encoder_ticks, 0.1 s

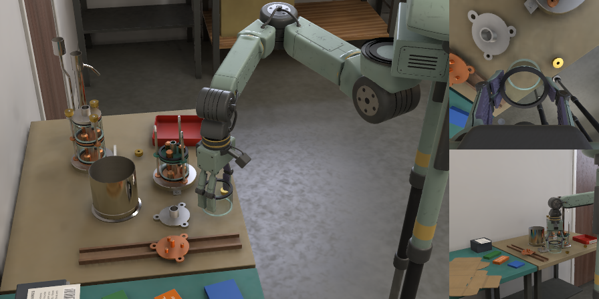R joints 44 96 -93 129 -87 84 -77, 578 128 62, -1 0 -100, -33 -95 0, 73. Torso joints 582. Base. Camera 268 1300 1026, 20 -80 -57, -97 -24 0
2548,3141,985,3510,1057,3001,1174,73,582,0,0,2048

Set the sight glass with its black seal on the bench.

2549,3121,963,3512,1026,2993,1176,68,581,0,0,2048
